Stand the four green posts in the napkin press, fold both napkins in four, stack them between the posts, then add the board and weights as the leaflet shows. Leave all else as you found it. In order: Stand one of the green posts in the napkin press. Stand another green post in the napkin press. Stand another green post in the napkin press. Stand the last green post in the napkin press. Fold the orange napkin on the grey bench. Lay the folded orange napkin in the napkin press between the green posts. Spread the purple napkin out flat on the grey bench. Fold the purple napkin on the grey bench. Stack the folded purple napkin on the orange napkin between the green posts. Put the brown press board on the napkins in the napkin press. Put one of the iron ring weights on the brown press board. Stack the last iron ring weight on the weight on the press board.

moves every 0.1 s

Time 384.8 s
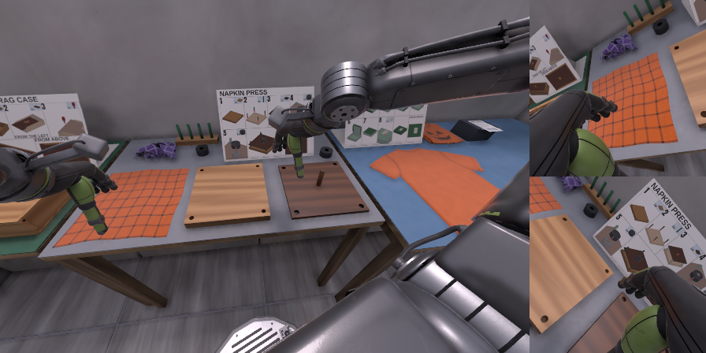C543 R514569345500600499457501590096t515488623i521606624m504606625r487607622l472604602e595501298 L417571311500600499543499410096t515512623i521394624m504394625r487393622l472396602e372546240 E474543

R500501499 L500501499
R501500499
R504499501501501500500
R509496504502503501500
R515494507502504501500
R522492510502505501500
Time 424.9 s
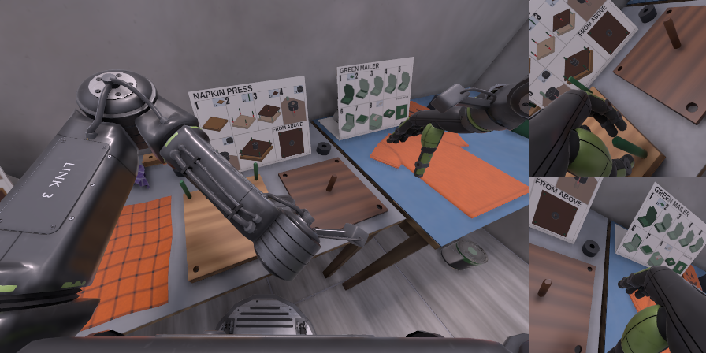C548 R581566334499600500501500600096t515488623i521606624m504606625r487607622l472604602e627559265 L510599304502600505499505400030t515476624i524430625m506430625r490459563l478460556e447531317 E500548

L499488500r500500502
L497478502r500500502
L486479511l500500502
L473487522r500501501
L460494533r500501501
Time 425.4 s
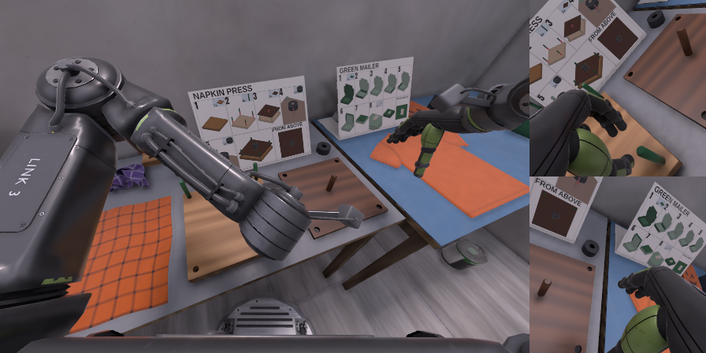C548 R580566334499600500501500600096t515488623i521606624m504606625r487607622l472604602e626559265 L505591309502600505499505400030t515475624i524430625m507430625r490459566l478461559e436527316 E500548

L452498540499500500500
L449500543l501500500e431504480
L449501543e436505475
L449500543500500500500e442507471
L449500543e451509470
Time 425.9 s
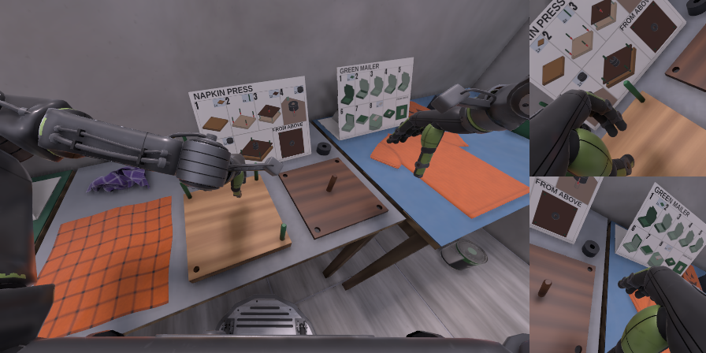C548 R581566334499600500501500600096t515488623i521606624m504606625r487607622l472604602e627559264 L479590331502600503499503400030t515475624i524430625m507430625r490460566l479460559e401531305 E500548

L449500543500500501500e459509471
L449500543e467509473
L449501543499500500500e474508476
L449501543
L450500544
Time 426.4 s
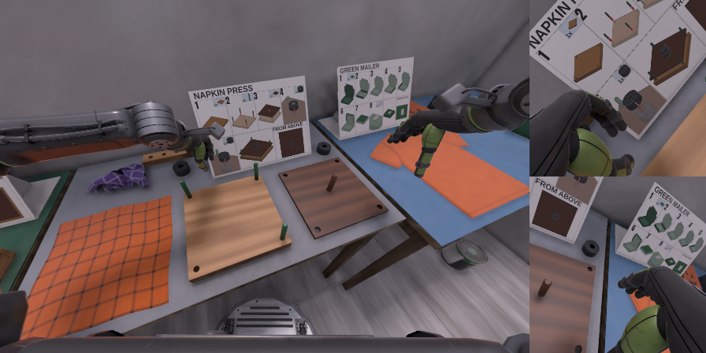C548 R581566334499600500501500600096t515488623i521606624m504606625r487607622l472604602e627559264 L452590354501600502499502400030t515475624i524430625m507430625r490460566l479460559e383536291 E500548

L451501545500500501500
L455501548
L458501550500500500500e507500509
L462500553500500500500
L466500555
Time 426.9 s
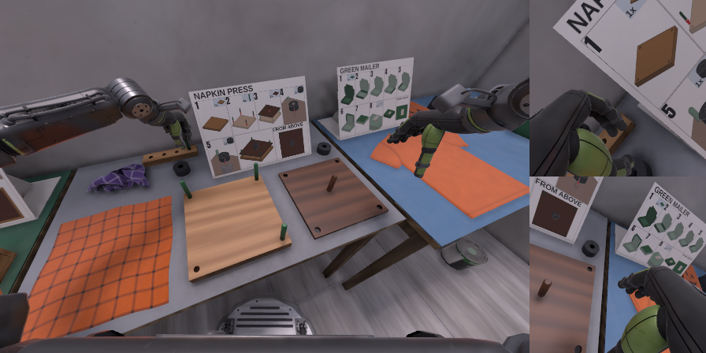C548 R581566334499600500501500600096t515488623i521606624m504606625r487607622l472604602e627559264 L431590378501600501499501400030t515475624i524430625m507430625r490460566l479460559e384538292 E500548

L471502553500500501500
L475502548
L482502536500500500500
L489501522
L496501510
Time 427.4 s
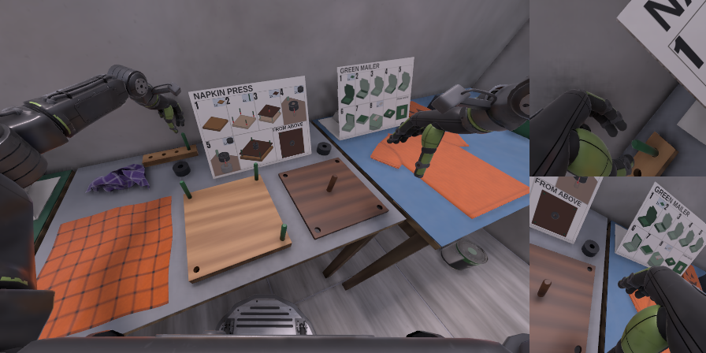C548 R581567334500600500501500600096t515488623i521606624m504606625r487607622l472604602e627559264 L417590402501600500499500400030t515475624i524430625m507430625r490460566l479460559e396542304 E500548

hold
hold
hold
hold
hold
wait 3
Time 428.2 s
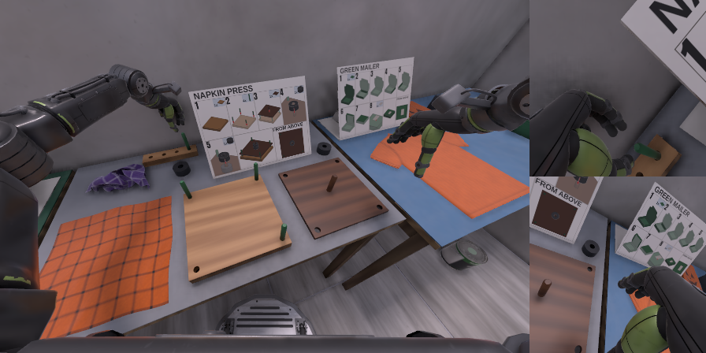C548 R581567334499600500501500600096t515488623i521606624m504606625r487607622l472604602e627559264 L417590403501600500499500400030t515475624i524430625m507430625r490460566l479460559e397542305 E500548

L503508498
L506515497
L505520497e499503500
L502520499t500497500i500505500m500505500e501503502
L500518500e501502501
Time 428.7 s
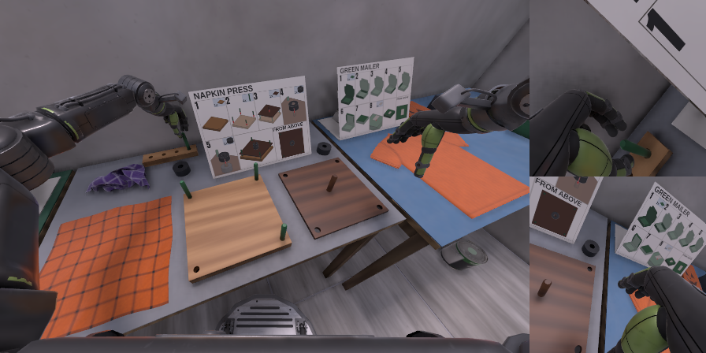C548 R581567334499600500501500600096t515488623i521606624m504606625r487607622l472604602e627559264 L419596402500600500499500400030t515475624i524430625m507430625r490460566l479460559e396544304 E500548

L499515500t500497501i500505500m500505500e501504502
L499509500t500497501i500505500m500505500
Lt500497500i500505500m500505500
Lt500495500i500505500m500505500
Lt500495500i500505500m500505500
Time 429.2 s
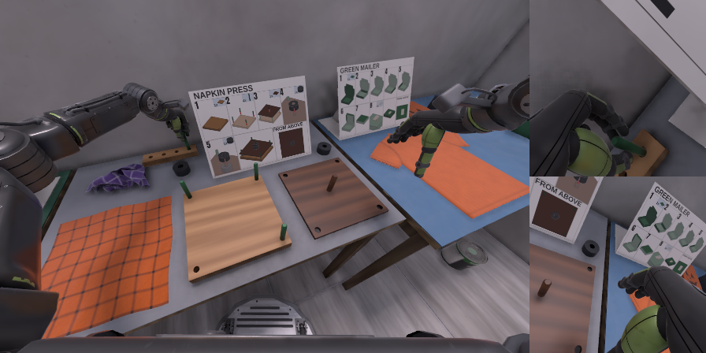C548 R581566334499600500501500600096t515488623i521606624m504606625r487607622l472604602e627559264 L419600402501600500499500400015t515470624i524440626m507440625r490460566l479460559e396546305 E500548

Lt500495500i500505500m500505500
L499499500t500495500m500503500
L499489499t500498499i500501499m500501499
L500478498t501493498i499502499m500503499r500500498l500500499
L504473491t501489496i499505498m499505497r500500497l500500497
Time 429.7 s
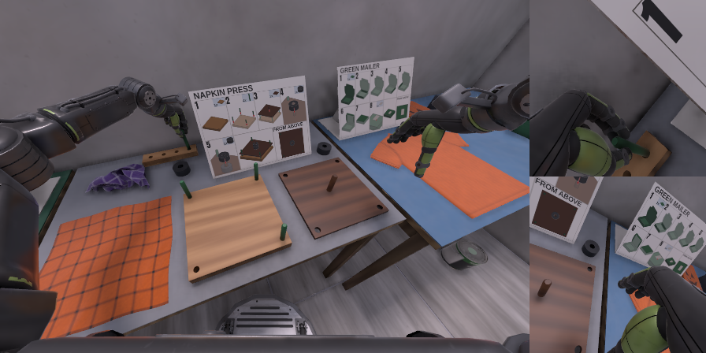C548 R581566334499600500501500600096t515488623i521606624m504606625r487607622l472604602e627559264 L419597402501600500499500400009t515466625i524443625m507442625r490460566l479460559e396544304 E500548

L510474482t501488496m499506497
L518476467i499506498m499506497r500500497
L525477454t500491498r500500497l501499498e479478477
L529477448t500490497l501499498
L530477448499500500500t500488496i499506498m500507497r500500497l501499498
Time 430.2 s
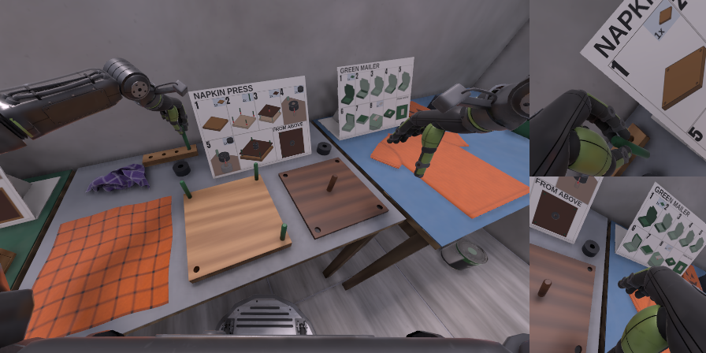C548 R581566334499600500501500600096t515488623i521606624m504606625r487607622l472604602e627559264 L430581383500600501499501400005t515464624i524445625m506443625r490460561l479460555e386535294 E500548

L530478448l500500498
L530478449r500499497l500500498
L531480449l500500498
L534483451r500499498l500500498e501483494
L538487453e508480500
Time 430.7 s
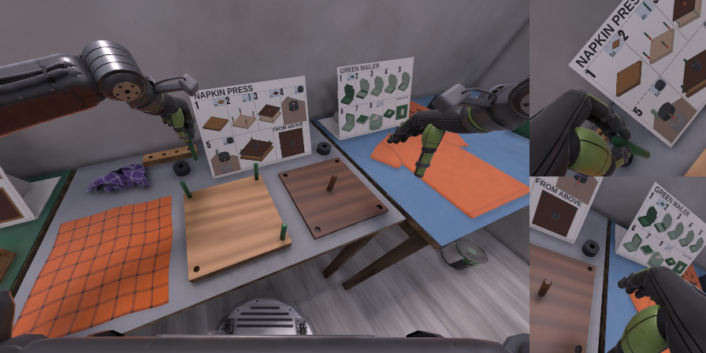C548 R581566334499600500501500600096t515488623i521606624m504606625r487607622l472604602e627559264 L445570358500600501499501400005t515464624i524445625m506443625r490459558l479459553e382528287 E500548

L542492455r499499499l500499499e514479507
L546496458e521478513
L548499460
L549502460r500499499
L550502461
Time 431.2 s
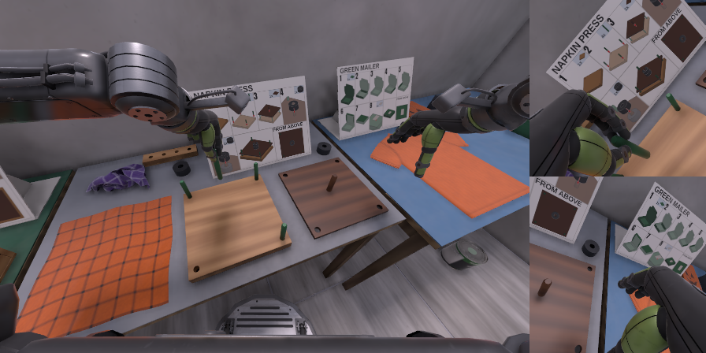C548 R581566334500600500501500600096t515488623i521606624m504606625r487607622l472604602e627559264 L471566333500600501499501400005t515464624i524445625m506443625r490458557l478458551e394517294 E500548

L550501461e549473520
L549501461e554472516
L545501464e554475512
L540502468e551480508
L529501477
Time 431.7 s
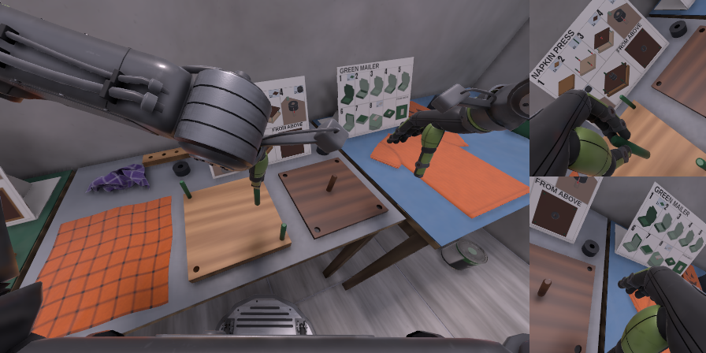C548 R581566334500600500501500600096t515488623i521606624m504606625r487607622l472604602e627559265 L494567314500600501499501400005t515464624i524445625m506443625r490458556l478458551e421505302 E500548

L517501486
L507501494
Lt498493498i499504499m500506498r500499499
hold
hold
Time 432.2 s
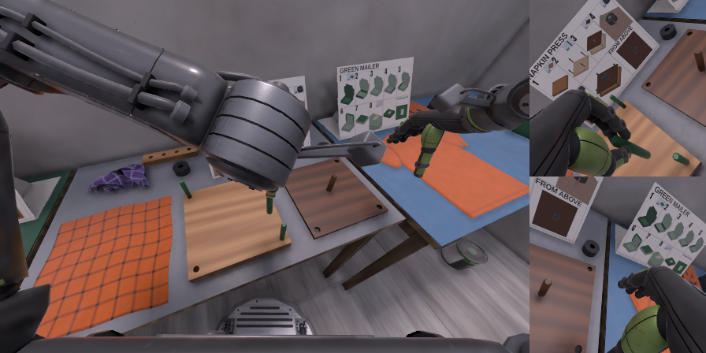C548 R581566334500600500501500600096t515488623i521606624m504606625r487607622l472604602e627559265 L501566309500600500499500400006t515465624i524445625m506443625r490457556l478458551e427503302 E500548

Lt499492497
hold
L498501501
hold
hold
